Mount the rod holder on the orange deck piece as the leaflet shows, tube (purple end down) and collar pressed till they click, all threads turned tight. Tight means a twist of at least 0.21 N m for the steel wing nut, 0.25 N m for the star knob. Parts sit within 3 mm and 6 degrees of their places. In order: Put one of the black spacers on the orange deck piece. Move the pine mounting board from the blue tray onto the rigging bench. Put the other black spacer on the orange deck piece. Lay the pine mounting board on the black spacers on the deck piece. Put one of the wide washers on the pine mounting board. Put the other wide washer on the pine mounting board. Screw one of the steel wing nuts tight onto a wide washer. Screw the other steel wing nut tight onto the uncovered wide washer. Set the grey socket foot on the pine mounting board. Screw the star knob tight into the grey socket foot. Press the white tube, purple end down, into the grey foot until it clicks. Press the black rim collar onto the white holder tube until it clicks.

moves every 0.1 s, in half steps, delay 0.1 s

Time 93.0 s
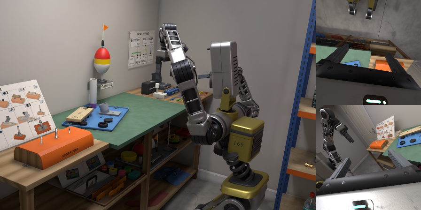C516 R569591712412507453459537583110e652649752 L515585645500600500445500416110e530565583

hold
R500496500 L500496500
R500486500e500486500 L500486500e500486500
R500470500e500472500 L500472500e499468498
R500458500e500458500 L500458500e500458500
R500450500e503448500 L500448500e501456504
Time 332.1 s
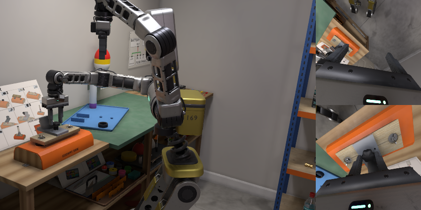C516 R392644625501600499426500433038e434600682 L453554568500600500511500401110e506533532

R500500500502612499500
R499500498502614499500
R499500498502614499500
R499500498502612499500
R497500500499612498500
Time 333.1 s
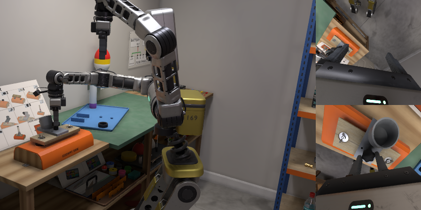C516 R392644624501600500485500599038e434600682 L454554568500600500511500401110e506533532

R496500501500614500500
R496500501501614502500e500492500
R496500501501614502500
R497500503503614500500
R497500503502598499500
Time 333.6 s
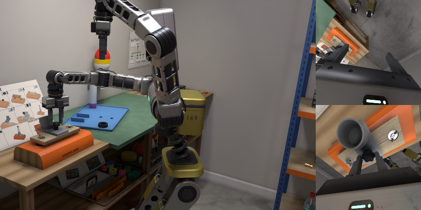C516 R392644624500600499586500551038e434600682 L453554568500600500511500401110e506533532

R497500503502556499500
hold
hold
R500500500500500500500
hold
hold
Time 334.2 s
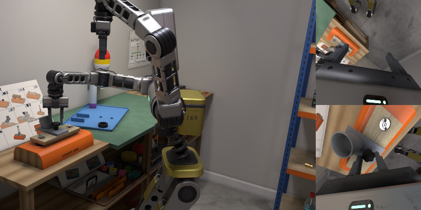C516 R392645624500600499596500528038e435600682 L453554568500600500511500401110e506533532

hold
hold
R500500500500500500510
R500500500500500500506
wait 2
R498492501502472499500
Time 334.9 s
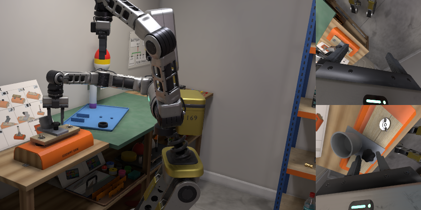C516 R392645624500600499596500528044e435600682 L453554568500600500511500401110e506533532

R497478503500424500500
R498474501500394500500
R500486503500388500500
R500498500498388501500
R500500500498390501500
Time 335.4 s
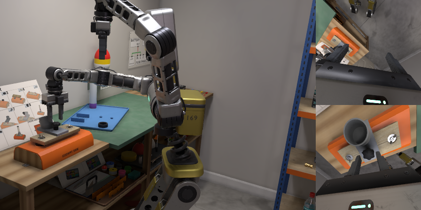C516 R392640625501600500555500583044e434598681 L453554568500600500511500401110e506533532

R500500500500390500500
R500500500500388500500
R500500500498388501500
R500500500498388501500
R500500500500390500500
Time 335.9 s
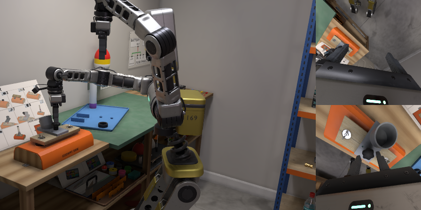C516 R392640625501600499445501583044e434598681 L453554568500600500511500401110e506533532

R500500500500390500500
R500500500498388501500
R500500500498388501500
R500500500500390500500
R500500500500390500500
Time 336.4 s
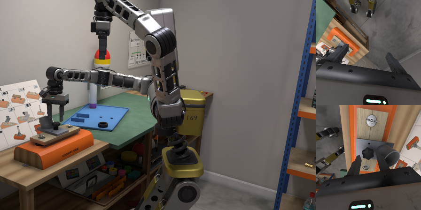C516 R392640625500600500400500492044e434598681 L453554568500600500511500401110e506533532

R500500500500388500500
R500500500500388500500
R500500500500388500500
R500500500500388500500
R500508500499388498500
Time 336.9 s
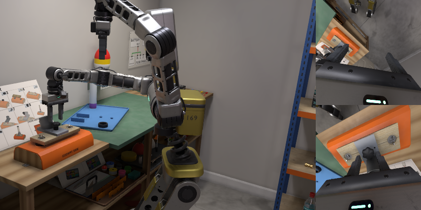C516 R392640625500600500449500414044e434598681 L453554568500600500511500401110e506533532

R500524500499386498500
R500526500498410501500
R500514500498456501500
hold
hold
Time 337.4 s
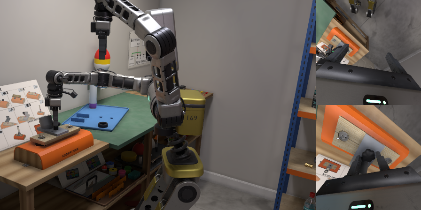C516 R392645625501600499531499405044e434600682 L453554568500600500511500401110e506533532

R500500500500502500460
R500500500500500500460
R498500501501500502461
hold
R498500501502508499500
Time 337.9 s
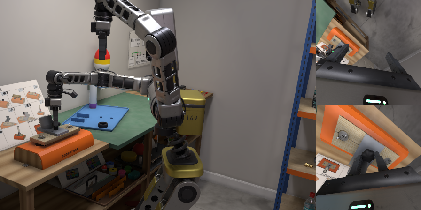C516 R392645624500600499531499405038e434600682 L453554568500600500511500401110e506533532

R498500501502548499500
R498500501503592500500
R498500501503610500500
R498500501503612500500
R498500501503612500500
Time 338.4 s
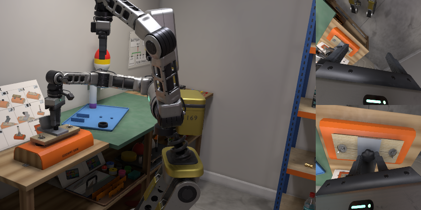C516 R392645625501600499474499403038e434600682 L453554568500600500511500401110e506533532

R500500500502612499500
R500500500502612499500
R500500500502612499500
R500500500502614499500
R499500498500614497500
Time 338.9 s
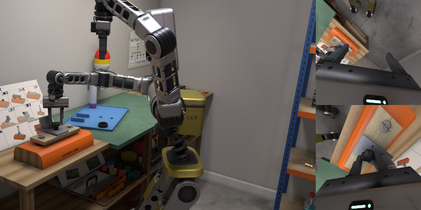C516 R392645625500600499403500476038e435601682 L453554568500600500511500401110e506533532

R499500498500612497500
R499500498500612497500
R497500500500612497500
R497500500499614498500
R497500500500614500500
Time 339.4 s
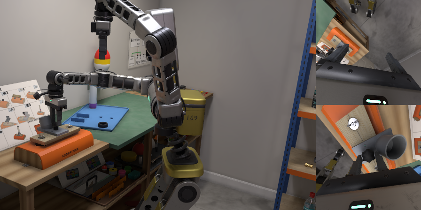C516 R392645625501600500441500581038e434601682 L454554568500600500511500401110e506533532

R496500501500612500500
R496500501500612500500
R496500501500614500500
R496500501501614502500
R496500501501614502500
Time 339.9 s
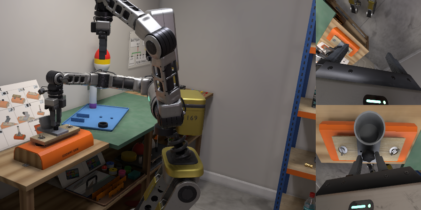C516 R392645624501600499544500590038e434601682 L453554568500600500511500401110e506533532

R497500503502612499500
R497500503502604499500
R497500503502566499500
R497500503503524500500
hold
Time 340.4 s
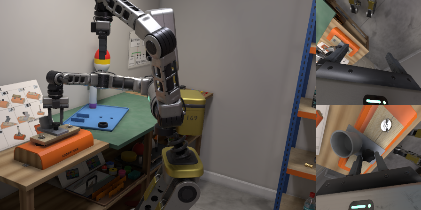C516 R392645624500600499596500529038e434602682 L453554568500600500511500401110e506533532

hold
R500500500500500500500
hold
hold
hold
R498500501500500500510
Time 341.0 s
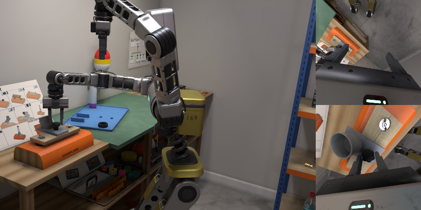C516 R392645624500600499596500528038e434602682 L453554568500600500511500401110e506533532

R498500501500500500506
R500500500500496500500
R500488500500458500500
R498472501500412500500
R498476501500390500500
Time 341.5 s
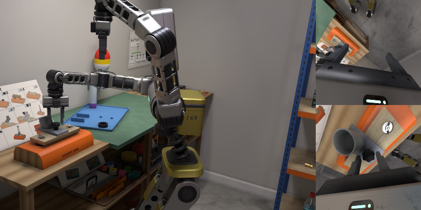C516 R392642625500600499582500558044e434600681 L453554568500600500511500401110e506533532

R500490500500388500500
R500500500500388500500
R500500500500388500500
R500500500498388501500
R500500500498388501500
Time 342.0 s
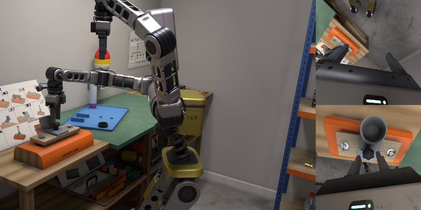C516 R392641625501600500499500600044e434599681 L453554568500600500511500401110e506533532

R500500500500388500500
R500500500500390500500
R500500500500390500500
R500500500498388501500
R500500500498388501500
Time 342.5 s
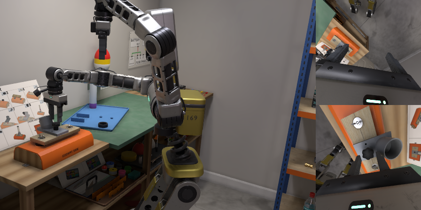C516 R392641625501600500412501548044e434599681 L453554568500600500511500401110e506533532

R500500500500388500500
R500500500500388500500
R500500500500390500500
R498500501500390500500
R500500500500388500500
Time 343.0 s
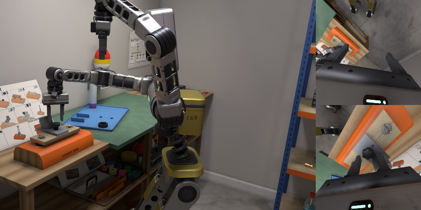C516 R392641625500600500422500437044e434599681 L453554568500600500511500401110e506533532

R500500500500388500500
R500502500500388500500
R500512500499388498500
R500526500499388498500
R500524500498422501500
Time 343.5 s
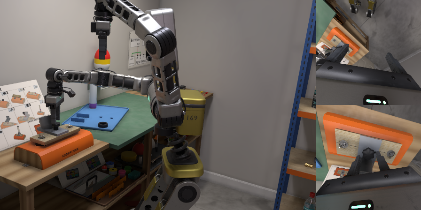C516 R392643625501600500507500400044e434599681 L453554568500600500511500401110e506533532

R500510500498470501500
hold
hold
R500500500500500500460
R500500500500500500460
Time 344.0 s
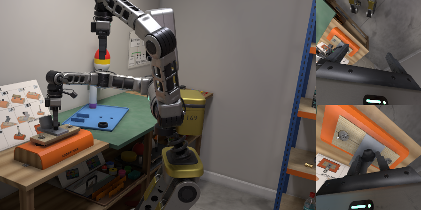C516 R392645625501600499531499405044e434601682 L453554568500600500511500401110e506533532

R500500500503500500460
hold
R500500503500504500500
R500500503500540500500
R500500503502584499500
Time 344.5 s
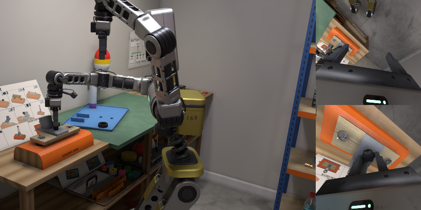C516 R392645624501600499519499402038e434601682 L453554568500600500511500401110e506533532

R500500500502606499500
R500500500502612499500
R500500500503612500500
R500500500502612499500
R500500500502614499500
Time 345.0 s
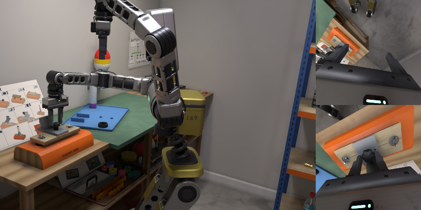C516 R392645625500600499432499427038e434601682 L453554568500600500511500401110e506533532

R500498500502614499500
R499498498503612497500
R499498498500612497500
R499498498500612497500
R497498500499614498500
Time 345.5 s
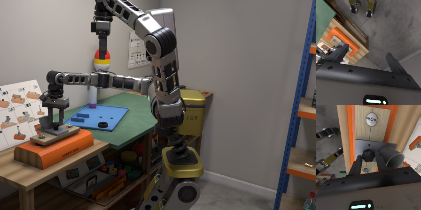C516 R392645625500600500406500535038e434601682 L453554568500600500511500401110e506533532

R496498498499614498500
R496498498500612500500
R496498498500612500500
R496498498500614500500
R496498501500614500500
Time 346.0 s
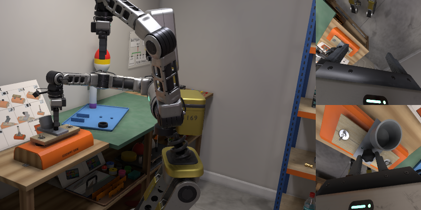C516 R392645625501600500476500597038e434602681 L453554568500600500511500401110e506533532

R496498501501614502500
R496498501501616502500
R496498501501614502500
R500500500500590500500
R502500499500562500500
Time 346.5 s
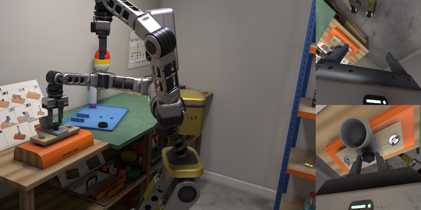C516 R392645625500600500570500571039e434602682 L453554568500600500511500401110e505533532

R499500498500546500500
R499500498499542498500
R499500498500540500500
R499500498500540500500
R499500498500528500500
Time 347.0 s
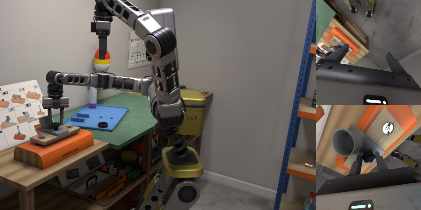C516 R392645625501600500594499535038e434603682 L453554568500600500511500401110e506533532

R500500500500490500500
hold
hold
hold
hold
R500500500500508500500
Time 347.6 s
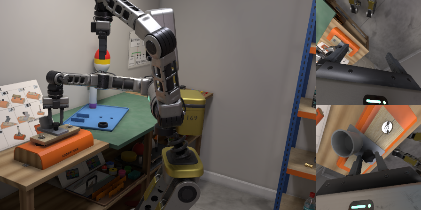C516 R392645625500600500593500538038e434603682 L453554568500600500511500401110e506533532

R500500500500520500500
R498500501500528500500
R500500500502528499500
R499500498502520499500
hold
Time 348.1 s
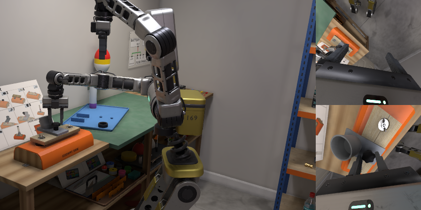C516 R392645625501600500598499522038e434603682 L453554568500600500511500401110e506533532

hold
R499500498500516500500
R499500498500528500500
R498500501498522501500
R498500501
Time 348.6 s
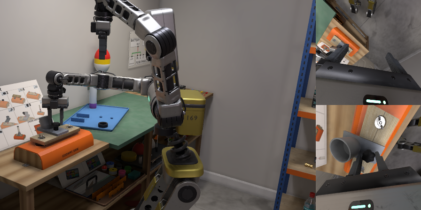C516 R392645625501600500600499510038e434603681 L453554568500600500511500401110e506533532

R498500501500506500500
hold
hold
R498500501500504500510
R498500501500504500505
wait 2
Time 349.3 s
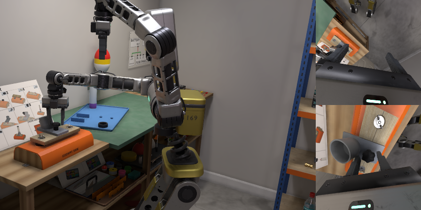C516 R392645625500600499600500508044e434603682 L453554568500600500511500401110e506533532

R500498500
R500478500
R501456502501498502500
R508456506502484506500
R516472515506468510523
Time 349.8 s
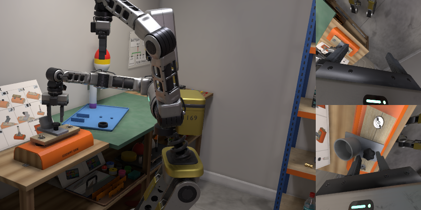C516 R392640625500600500600500508043e434600681 L453554568500600500511500401110e506533532

R524486540510462515500e515480553
R530494564514460519500e522486574
R528496584514464519500
R525500595516470518500
R517500602516476515500
